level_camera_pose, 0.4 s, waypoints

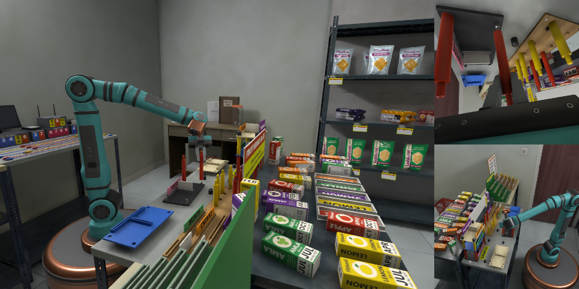R -69 327 1039, 12 69 -71, 99 0 16, 17. Base. Camera 458, 0 24 97, 100 -1 0
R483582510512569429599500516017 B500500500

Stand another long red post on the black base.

R483585510512569429599500516000
